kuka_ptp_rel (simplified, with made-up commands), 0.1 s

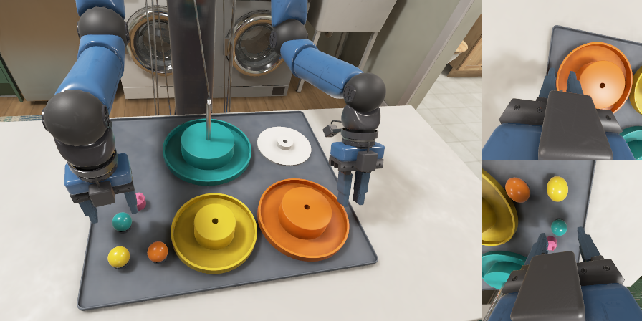R joints -2 31 71 0 -102 -8, 617 -199 72, 0 0 -100, 17 -99 0, 60. L joints 9 17 87 5 -75 -9, 646 287 72, 50 0 -87, 0 -100 0, 26. Torso joints 694. Base. Camera 955 -62 567, -65 19 -73, 18 98 10

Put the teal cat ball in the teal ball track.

R: PTP_REL {A1 -0.31, A2 -0.15, A3 -0.73, A4 0.00, A5 0.89, A6 0.31}
L: PTP_REL {A1 0.01, A2 -0.03, A3 0.08, A4 0.01, A5 -0.03, A6 -0.01}
